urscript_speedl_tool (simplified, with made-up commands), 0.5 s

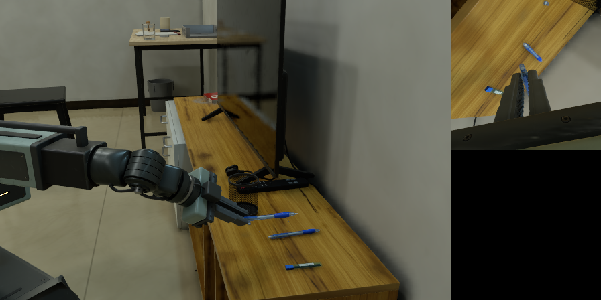R 32 456 847, 72 58 37, 5 -57 82, 9. Camera 551, 0 33 94, 100 0 0

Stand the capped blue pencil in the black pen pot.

speedl(in_tool([-0.029, 0.056, -0.026, -0.36, 0.05, 1.18]), a=5)
rq_move(240)
